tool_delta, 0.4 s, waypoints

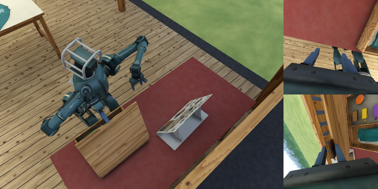R -243 1059 552, 46 70 -54, -44 71 55, 28. L -78 1302 978, 1 100 0, -77 0 -64, 71. Base. Camera 1485, -3 82 57, 100 3 0

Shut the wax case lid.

R500539483500500500499 L500500500 B500500500
